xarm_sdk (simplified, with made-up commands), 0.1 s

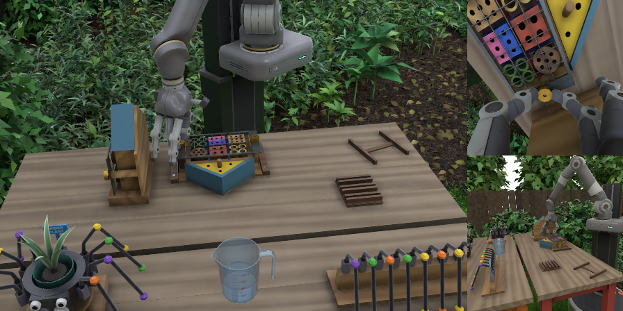R 174 -439 106, 1 0 -100, 44 -90 1, 21, tips 0 -24 175, 30 98 175, 0 20 178, -30 96 176. Base. Camera 1219 -1091 863, -64 53 -56, 65 76 -4
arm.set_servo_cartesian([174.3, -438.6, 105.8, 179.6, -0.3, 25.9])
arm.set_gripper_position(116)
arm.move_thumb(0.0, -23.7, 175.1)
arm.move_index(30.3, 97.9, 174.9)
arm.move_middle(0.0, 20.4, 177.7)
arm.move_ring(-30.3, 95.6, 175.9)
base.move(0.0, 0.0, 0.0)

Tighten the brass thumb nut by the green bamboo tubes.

arm.set_servo_cartesian([174.1, -437.8, 106.7, 180.2, 0.1, 26.9])
arm.set_gripper_position(107)
arm.move_thumb(0.0, -24.7, 175.1)
arm.move_index(30.3, 101.9, 172.9)
arm.move_middle(0.0, 21.4, 177.7)
arm.move_ring(-30.3, 97.3, 175.6)
